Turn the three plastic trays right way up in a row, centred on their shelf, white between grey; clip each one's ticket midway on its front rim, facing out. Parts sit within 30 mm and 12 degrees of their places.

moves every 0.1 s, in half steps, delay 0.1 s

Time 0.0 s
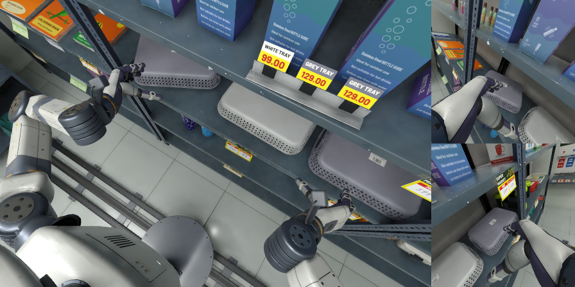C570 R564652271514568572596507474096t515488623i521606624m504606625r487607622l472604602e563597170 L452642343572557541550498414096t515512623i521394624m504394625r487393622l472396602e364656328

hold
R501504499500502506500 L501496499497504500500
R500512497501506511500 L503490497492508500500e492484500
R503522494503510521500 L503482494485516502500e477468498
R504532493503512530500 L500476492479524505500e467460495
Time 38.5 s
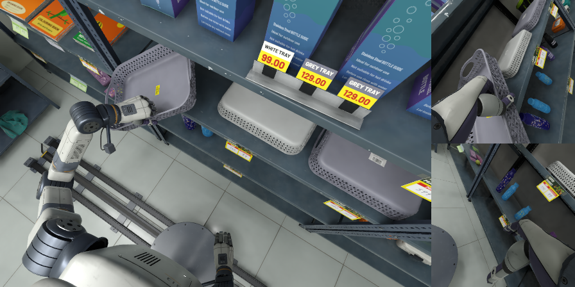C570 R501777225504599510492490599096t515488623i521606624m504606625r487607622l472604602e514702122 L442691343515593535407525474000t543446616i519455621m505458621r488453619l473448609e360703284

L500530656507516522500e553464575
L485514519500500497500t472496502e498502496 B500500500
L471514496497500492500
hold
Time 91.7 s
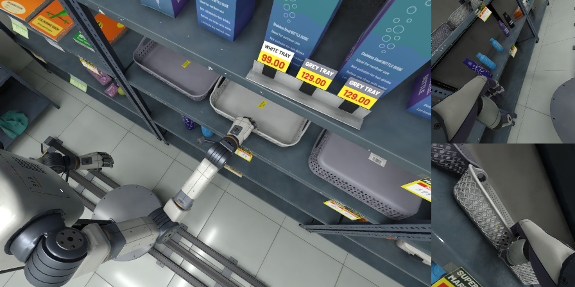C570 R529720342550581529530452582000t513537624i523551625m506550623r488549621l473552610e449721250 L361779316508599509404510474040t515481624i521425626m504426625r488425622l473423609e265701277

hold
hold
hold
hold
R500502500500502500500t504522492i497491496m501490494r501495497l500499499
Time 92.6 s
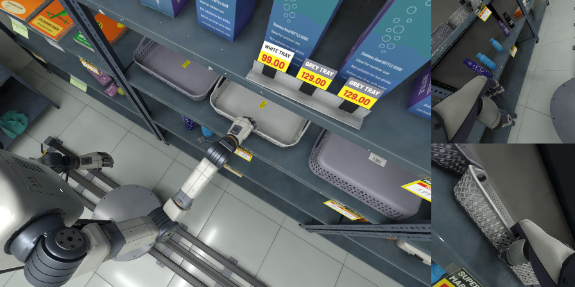C570 R529720342551581528531452582001t513536625i523552625m505551623r487551621l473553610e449721250 L361779317508599509404510474040t515481624i521425626m504426625r488425622l473423609e265701277

Rt501484499i502522501m499518501r499520500l500518500
Rt501483500i499516500m499520502r500522501l500522500
Rt501488500i499515500l500517500
Rt502492501i497506500m500508501r501508500l500508499
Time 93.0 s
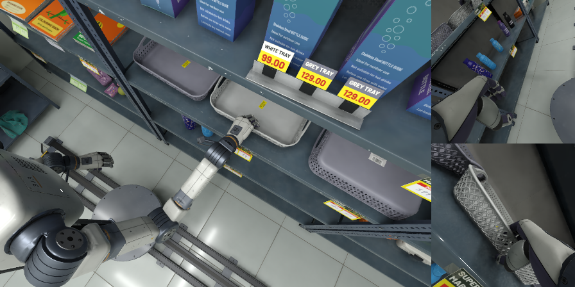C570 R529720342551581529530452582031t513524624i523570626m503569625r487570622l473572610e449722250 L361779317508599509404510474040t515481624i521425626m504426625r488425622l473423609e265701277

Rt502493500i498504500l499503499
Rt503493500
Rt503493501
Rt503493501
Rt503493501
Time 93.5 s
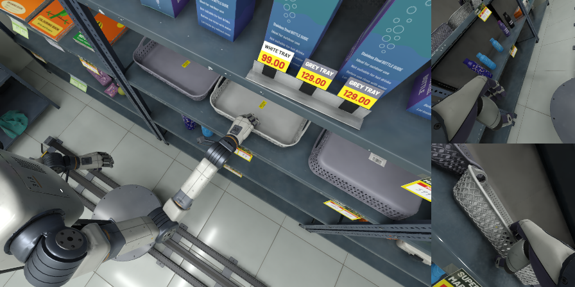C570 R529720342551581529530452582038t514521623i521574625m504574625r488575621l472577609e449722250 L361779317508599509404510474040t515481624i521425626m504426625r488425622l473423609e265701277

Rt503493501
Rt503492501
Rt504492501
hold
R498494496
R495474493t504492501
R492444485
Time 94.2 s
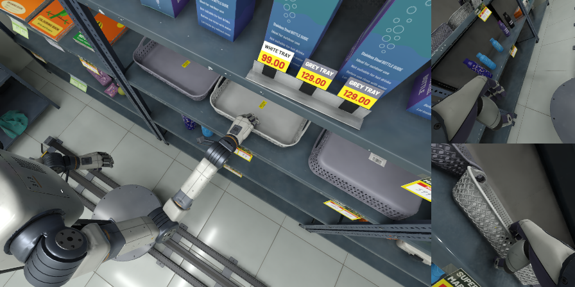C570 R529719342551581529530452582043t517517624i521575625m504574625r488575621l472577609e449721250 L361779317508599509404510474040t515481624i521425626m504426625r488425622l473423609e265701277

R486412474500500503500t499501500e513490506
R474408455502502510500t497505500
R460424431505506518500t497506500
R449450413505508524500
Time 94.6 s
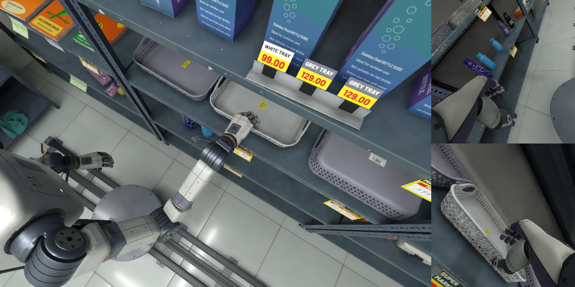C570 R524703335548583529533452581044t516516625i521575625m504574625r488575621l472577609e451720250 L361779317508599509404510474040t515481624i521425626m504426625r488425622l473423609e265701277

R447460404507510525500
R447464404507510528500
R446466405507510528500
R450470415506508527500e492508482
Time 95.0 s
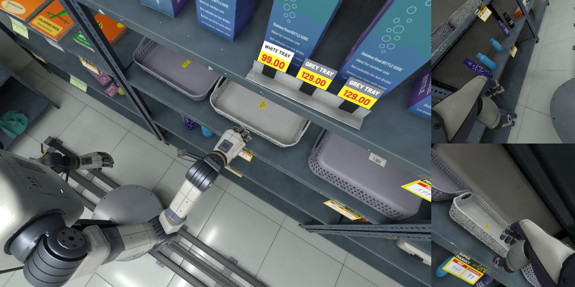C570 R513695316535588531547455576041t515519625i521575625m504574625r488575621l472577609e448723244 L361779317508599509404510474040t515481624i521425626m504426625r488425622l473423609e265701277

R460476431504506520500e495504490
R475484456502504513500
R488494481500502508500
hold
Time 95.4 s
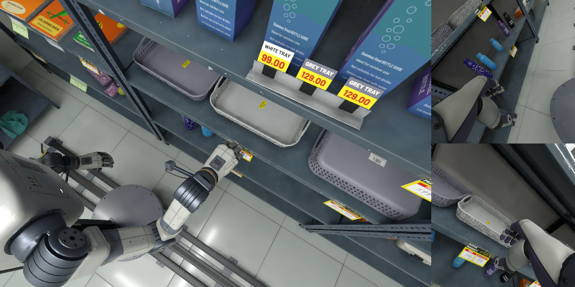C570 R506690304526591533555458573041t515519625i521575625m504574625r488575621l472577609e447724241 L361779317508599509404510474040t515481624i521425626m504426625r488425622l473423609e265701277

hold
hold
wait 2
R503500500
hold
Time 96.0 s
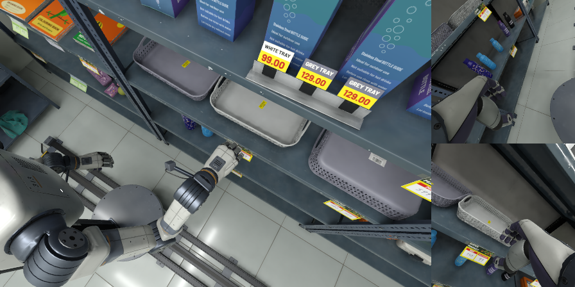C570 R505691304524591532555460573041t515519625i521575625m504574625r488575621l472577609e447724241 L361779317508599509404510474040t515481624i521425626m504426625r488425622l473423609e265701277

hold
hold
B501497500
B502490500
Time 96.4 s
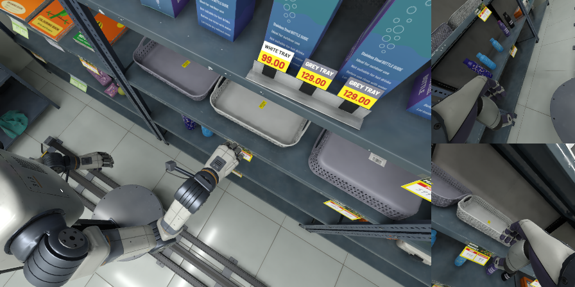C570 R506691304524591532555460573041t515519625i521575625m504574625r488575621l472577609e448724241 L361779316508599509404510474040t515481624i521425626m504426625r488425622l473423609e266701277

B503479500
B504469501
B506459501
B508450501
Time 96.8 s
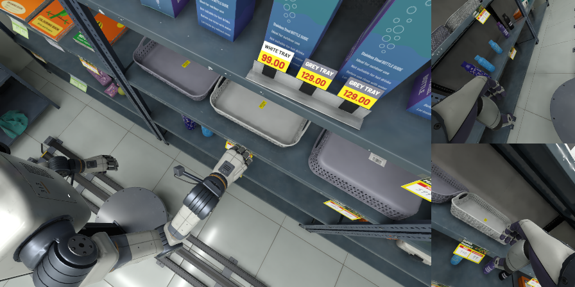C570 R514690299524591532555460573041t515519625i521575625m504574625r488575621l472577609e454724237 L369779311508599509404510474040t515481624i521425626m504426625r488425622l473423609e272701273

B509442501
B509437501
B509434501
B510432502
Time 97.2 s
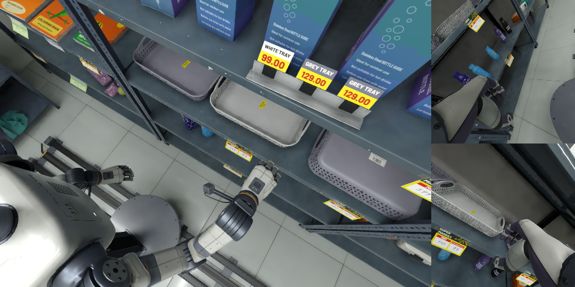C570 R535691287524592532555460573041t515519625i521575625m504574625r488575621l472577609e474724225 L390779298508599509404510474040t515481624i521425626m504426625r488425622l473423609e292701260

B510432502
B509433501
B509437501
B508442501
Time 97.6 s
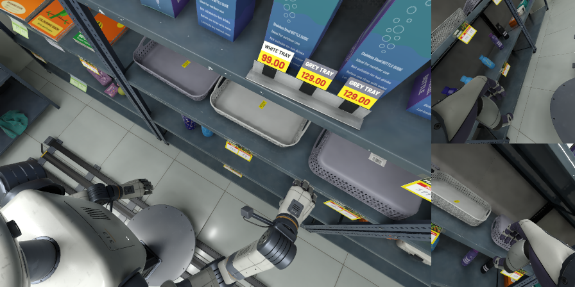C570 R562691270524591533555460573041t515519625i521575625m504574625r488575621l472577609e504724206 L418779281508599509404510473040t515481624i521425626m504426625r488425622l473423609e322701240

B507449501
B506458501
B504468501
B503478500
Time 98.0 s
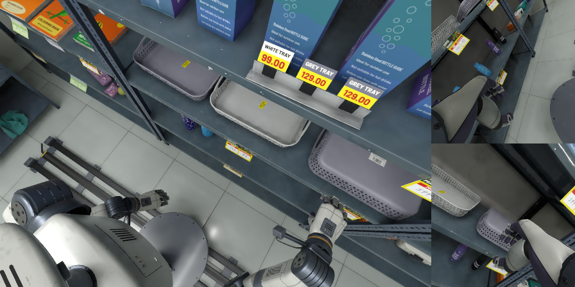C570 R577691261524592533554460574041t515519625i521575625m504574625r488575621l472577609e518724198 L432779272507599509404510473040t515481624i521425626m504426625r488425622l473423609e335701232

B502488500
hold
hold
hold
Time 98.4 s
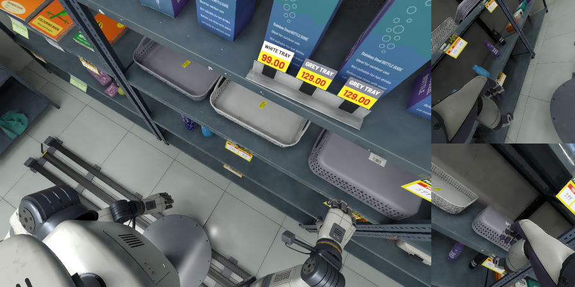C570 R581691259524591533554460574041t515519625i521575625m504574625r488575621l472577609e523724195 L436779270508599509404510473040t515481624i521425626m504426625r488425622l473423609e340701228

hold
hold
Ri500501500
Rt518510500i501511500m500506502r500502501
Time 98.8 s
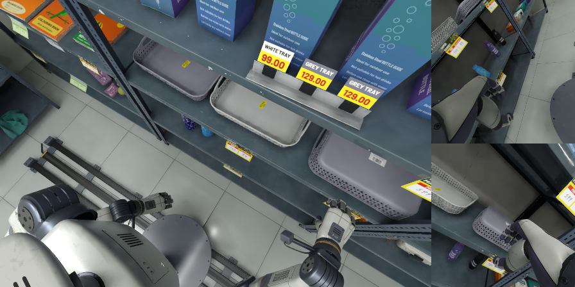C570 R581691259524591533554460574041t515519625i521575625m504574625r488575621l472577609e523724195 L436779270508599509404510473040t515481624i521425626m504426625r488425622l473423609e340701229

Rt542528492i502536495m500527503r499512501l499505500
Rt551549476i505557480m500548497r498531499l495517497
Rt534562460i505553474m501561483r496559483l491532488
Rt502560456i503530481m501546480r496550481l490534483
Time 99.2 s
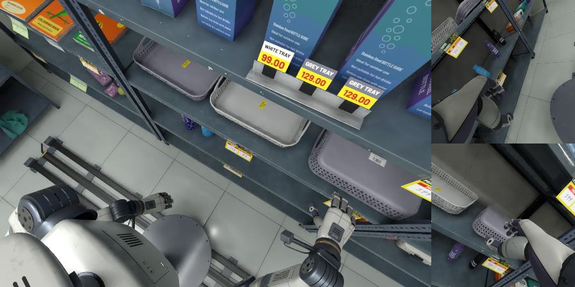C570 R580691259524591533554460574048t564553612i524620616m503611627r486597622l469588608e523724195 L436779270508599509404510473040t515481624i521425626m504426625r488425622l473423609e340701229

Rl494524484
Rt486520485i501505494m500510491r499510492l497512490
Rt492506496m500508492r499508493l499506494
R503502503t496502500r500506494l499505494
